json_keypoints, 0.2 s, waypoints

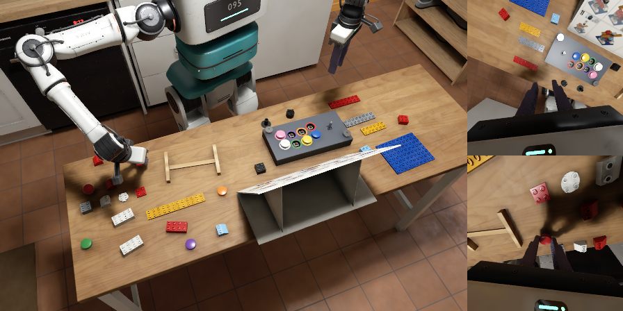R 205 -439 38, -31 28 -91, -67 -74 0, 31. L 380 250 232, 0 0 -100, 30 -95 0, 37. Base. Camera 928 -543 1046, -46 31 -83, 57 82 -1
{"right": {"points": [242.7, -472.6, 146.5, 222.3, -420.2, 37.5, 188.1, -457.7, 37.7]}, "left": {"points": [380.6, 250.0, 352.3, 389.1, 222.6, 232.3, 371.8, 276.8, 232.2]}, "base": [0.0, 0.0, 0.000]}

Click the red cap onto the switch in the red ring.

{"right": {"points": [251.8, -451.1, 173.6, 220.9, -409.8, 64.8, 207.2, -424.8, 64.9]}, "left": {"points": [380.5, 250.1, 352.1, 388.9, 222.6, 232.1, 371.3, 276.6, 232.0]}, "base": [-0.2, 0.0, 0.000]}
